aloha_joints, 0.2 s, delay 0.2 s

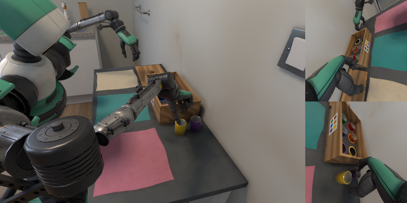R joints 120 34 -101 99 78 -48 3, 609 -12 873, 31 -15 -94, 46 89 1, 57, tips 15 11 124, 24 82 125, 6 83 125, -10 40 66, -22 39 60. L joints 100 113 -61 126 116 -71 -26, 393 381 965, 7 8 -99, -77 63 0, 54, tips 15 -12 124, 24 -81 125, 6 -81 125, -10 -41 66, -21 -40 59. Torso joints 130. Base. Camera 461 -553 1312, 5 82 -56, 100 -5 2
[1.747, 1.973, -1.064, 2.196, 2.024, -1.241, -0.450, 0.57, 0.015, -0.012, 0.124, 0.024, -0.081, 0.125, 0.006, -0.081, 0.125, -0.010, -0.041, 0.066, -0.021, -0.040, 0.059, 2.088, 0.601, -1.765, 1.734, 1.365, -0.838, 0.059, 0.59, 0.015, 0.011, 0.124, 0.024, 0.082, 0.125, 0.006, 0.083, 0.125, -0.010, 0.040, 0.066, -0.022, 0.039, 0.060, 0.130, 0.000, 0.000, 0.000]

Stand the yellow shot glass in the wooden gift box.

[1.747, 1.973, -1.063, 2.196, 2.025, -1.241, -0.450, 0.57, 0.015, -0.011, 0.124, 0.024, -0.081, 0.125, 0.006, -0.081, 0.125, -0.010, -0.041, 0.066, -0.022, -0.040, 0.058, 2.097, 0.594, -1.796, 1.738, 1.356, -0.812, 0.077, 0.59, 0.015, 0.010, 0.124, 0.024, 0.083, 0.125, 0.006, 0.083, 0.125, -0.010, 0.040, 0.065, -0.021, 0.040, 0.059, 0.130, 0.000, 0.000, 0.000]
